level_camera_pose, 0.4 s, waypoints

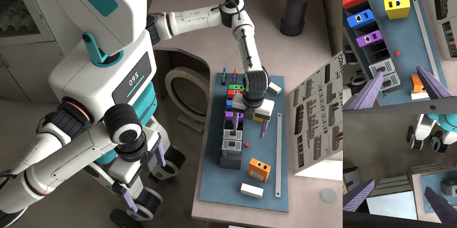R -146 725 352, 0 100 0, 48 0 88, 128. L 171 968 660, -1 100 0, 92 1 -39, 85. Base. Camera 1138, -9 78 62, 99 11 0
R463681338500600500548500588128 L543742415499600500592501461085 B500500500

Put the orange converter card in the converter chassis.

L550747390500600499584499445085
